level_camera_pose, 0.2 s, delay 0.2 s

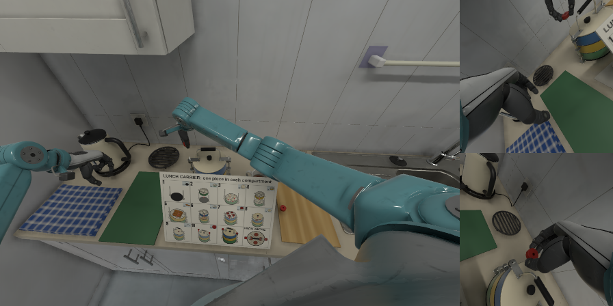R -182 450 516, 0 100 0, -40 0 92, 21, tips 16 27 125, 24 64 125, 7 64 125. L -442 460 354, 0 100 0, -16 0 -99, 30, tips 15 -16 124, 15 -78 125, 6 -44 74. Base. Head -26 45. Camera 722, 0 70 71, 100 0 0
R455613379500600500460500592021t500500500i500500500m500500500 L390615338500600500484500401030t500500500i500500500m500500500 B500500500 E500500

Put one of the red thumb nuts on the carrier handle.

R454625379499600500460500592007t500506499i499498500m500497499
